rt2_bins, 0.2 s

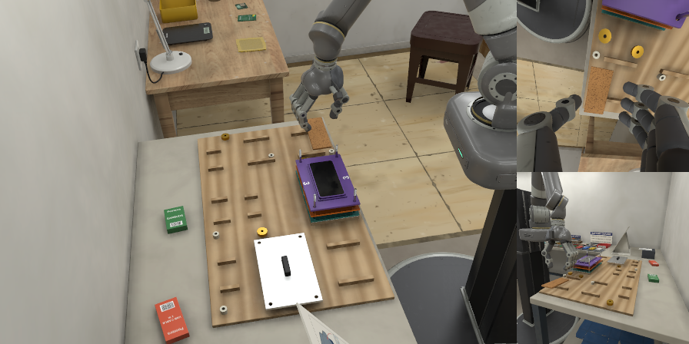R 466 -227 107, 9 -11 -99, 95 31 5, 69, tips 0 -50 176, 30 43 178, 0 42 178, -30 42 178. Base. Camera 560 1025 966, 6 -76 -65, -100 -2 -7

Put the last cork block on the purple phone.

0 128 115 117 126 128 107 143 128 128 127 128 128 128 128 127 128 128 128 127 128 128 128
